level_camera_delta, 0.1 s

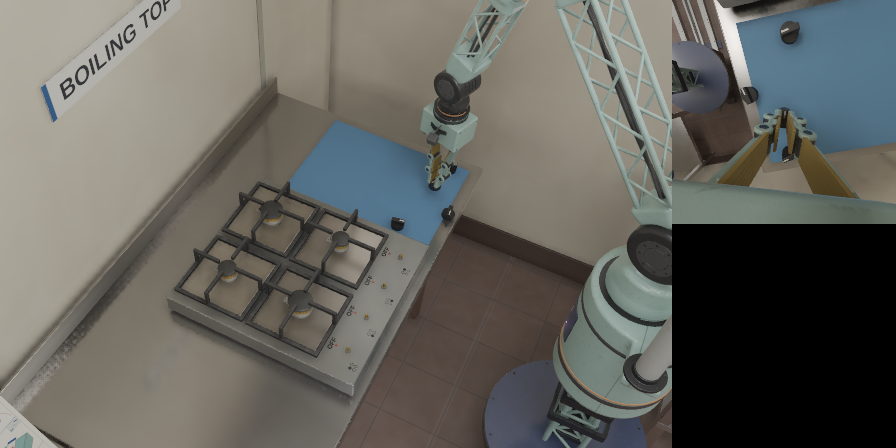R 327 1482 1378, -1 100 1, -69 -1 72, 10. Camera 2376, 3 78 63, 100 -3 0

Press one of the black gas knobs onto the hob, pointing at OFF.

R482465459499521499490
